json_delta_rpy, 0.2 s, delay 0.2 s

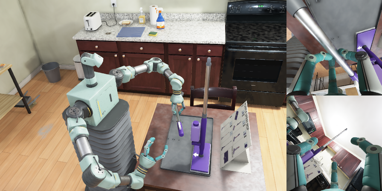R 491 -94 1124, 21 76 62, 69 -56 45, 96, tips 0 -56 146, 48 28 146, -48 28 147. L 438 346 972, 7 -23 -97, 91 42 -4, 14, tips 0 20 145, 4 -12 140, -6 -12 141. Base. Camera 941 -944 2166, -41 69 -59, 89 46 -8

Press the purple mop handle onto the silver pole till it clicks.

{"right": {"grip": 0.68}, "left": {"position": {"x": 10.2, "y": -7.5, "z": 51.8}, "rotation": {"roll": -2.5, "pitch": -5.2, "yaw": 4.6}, "grip": 0.27}}
